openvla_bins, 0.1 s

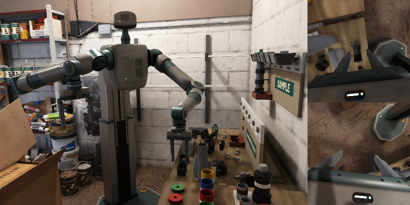R -362 98 1168, 3 98 19, 74 -15 65, 128. L 141 311 1332, 3 98 18, -97 -2 26, 62. Base. Camera 640, -3 -98 -18

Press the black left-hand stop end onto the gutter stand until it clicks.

128 128 128 128 128 128 255 131 124 133 128 128 128 123 128 128 128
